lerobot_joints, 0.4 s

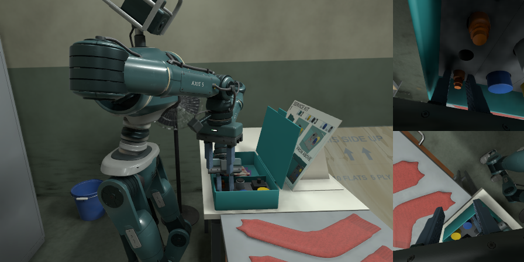R joints 117 69 -122 133 93 -78 -7, 330 -264 1025, 1 2 -100, -92 39 0, 50. L joints 74 7 -112 100 54 -42 29, 338 -132 861, 9 -50 -86, 98 18 0, 26. Torso joints 466. Base. Camera 389 -893 1309, -18 94 -28, 98 18 -3
{"right_j1.pos": 117.3, "right_j2.pos": 69.5, "right_j3.pos": -122.1, "right_j4.pos": 132.8, "right_j5.pos": 92.6, "right_j6.pos": -78.1, "right_j7.pos": -6.6, "right_grip.pos": 45, "left_j1.pos": 74.3, "left_j2.pos": 7.5, "left_j3.pos": -112.3, "left_j4.pos": 100.1, "left_j5.pos": 54.1, "left_j6.pos": -41.8, "left_j7.pos": 29.0, "left_grip.pos": 24, "t1.pos": 466.3, "forward.pos": 0.0, "left.pos": 0.0, "turn_left.pos": 0.0}

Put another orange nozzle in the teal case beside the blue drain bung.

{"right_j1.pos": 117.2, "right_j2.pos": 69.5, "right_j3.pos": -122.1, "right_j4.pos": 132.9, "right_j5.pos": 92.6, "right_j6.pos": -78.1, "right_j7.pos": -6.6, "right_grip.pos": 45, "left_j1.pos": 75.9, "left_j2.pos": 7.9, "left_j3.pos": -111.2, "left_j4.pos": 101.9, "left_j5.pos": 55.5, "left_j6.pos": -43.0, "left_j7.pos": 29.1, "left_grip.pos": 21, "t1.pos": 466.4, "forward.pos": -0.1, "left.pos": -0.1, "turn_left.pos": 0.0}
